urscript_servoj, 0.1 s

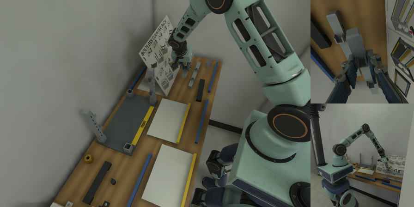R joints 20 49 -12 96 -33 31 78, 469 -375 893, -7 -44 -90, 97 17 -15, 21. Torso joints 417. Base. Camera 216 395 1564, 33 -53 -79, -87 -50 -3
servoj([0.3494, 0.8469, -0.2091, 1.6833, -0.5676, 0.5381, 1.3663])
rq_move(215)
set_torso([0.417])
set_base([0.000, 0.000, 0.0000])

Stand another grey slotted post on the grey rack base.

servoj([0.2933, 0.7580, -0.2092, 1.7497, -0.5702, 0.5857, 1.3982])
rq_move(255)
set_torso([0.418])
